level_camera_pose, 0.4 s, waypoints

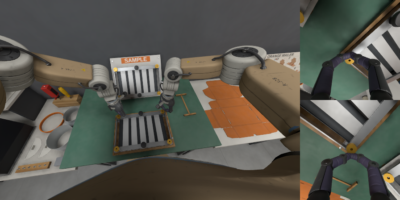R 93 557 322, 1 100 0, -68 0 73, 0, tips 0 -2 140, 0 5 140. L -184 553 290, 1 100 2, 82 0 -58, 0, tips 0 5 141, 0 -3 140. Base. Camera 607, 0 81 58, 100 0 0
R523639330501600500432500573000t500500500i500500500 L454638322501600502582500442000t500500500i500500500 B500500500

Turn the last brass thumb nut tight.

R521639329500600500423500563029t500483506i500513508 L452639320500600500582500442001t500503505i500496506 B500500501
